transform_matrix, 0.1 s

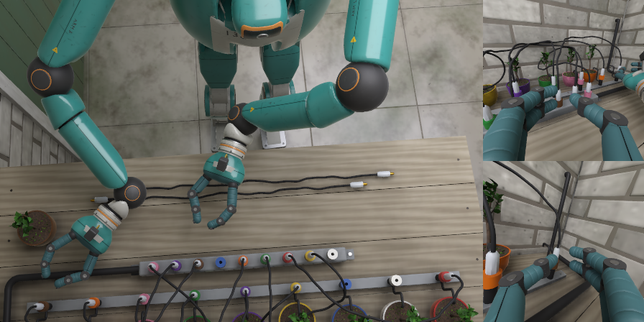R 617 -466 95, 73 -68 5, -66 -68 31, 16, tips 0 -17 145, 12 16 146, -12 16 146. L 523 -140 111, 90 -42 -12, -43 -90 -5, 17, tips 0 18 146, 12 -16 146, -12 -16 146. Base. Camera 707 -79 1221, -27 2 -96, 8 100 0
right matrix: 0.176 -0.663 0.728 0.617 0.256 -0.683 -0.684 -0.466 0.951 0.306 0.049 0.095; gripper: 0.016; thumb: 0.000 -0.017 0.145; index: 0.012 0.016 0.146; middle: -0.012 0.016 0.146
left matrix: 0.084 -0.428 0.900 0.523 -0.094 -0.903 -0.420 -0.140 0.992 -0.050 -0.116 0.111; gripper: 0.017; thumb: 0.000 0.018 0.146; index: 0.012 -0.016 0.146; middle: -0.012 -0.016 0.146
base: 0.000 0.000 0.000

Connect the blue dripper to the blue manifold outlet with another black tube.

right matrix: 0.315 -0.637 0.703 0.608 0.444 -0.556 -0.703 -0.460 0.839 0.534 0.108 0.104; thumb: 0.000 -0.018 0.145; index: 0.012 0.017 0.146
left matrix: 0.135 -0.515 0.846 0.515 -0.109 -0.857 -0.504 -0.130 0.985 -0.025 -0.172 0.132
